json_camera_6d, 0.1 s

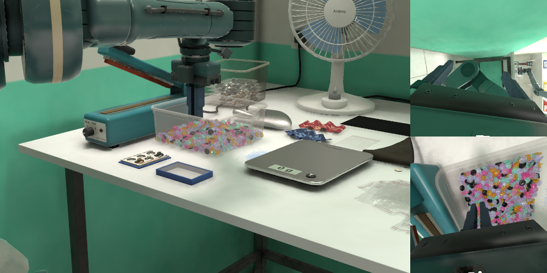R -22 -53 1346, 0 96 28, 76 18 -62, 8. L -747 407 800, 27 -9 96, 41 -89 -20, 110. Base. Camera 1125, 0 -96 -28
{"right": {"position": [-0.022, -0.053, 1.346], "rotation": [0.650, -0.209, 0.731, 0.760, 0.181, -0.624], "gripper": 0.008}, "left": {"position": [-0.747, 0.407, 0.800], "rotation": [-0.870, -0.447, 0.207, 0.410, -0.890, -0.199], "gripper": 0.110}, "base": [0.000, 0.000, 0.000]}

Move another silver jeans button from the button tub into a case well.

{"right": {"position": [-0.022, -0.040, 1.350], "rotation": [0.650, -0.210, 0.731, 0.760, 0.182, -0.624], "gripper": 0.009}, "left": {"position": [-0.747, 0.407, 0.800], "rotation": [-0.870, -0.447, 0.207, 0.410, -0.890, -0.199], "gripper": 0.110}, "base": [0.000, 0.000, 0.000]}
